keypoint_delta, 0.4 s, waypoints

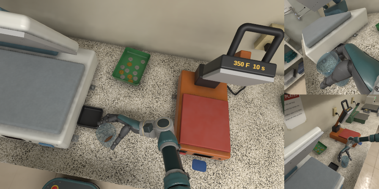R -82 711 180, -78 43 -46, -51 0 86, 95, tips 15 -8 124, 21 101 126, 4 103 126, -12 102 122, -28 102 104. Camera 798, 7 89 45, 100 -7 0

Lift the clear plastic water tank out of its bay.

R499500498488501521512501483t500522503i500491502m500493500r500497500l500497501
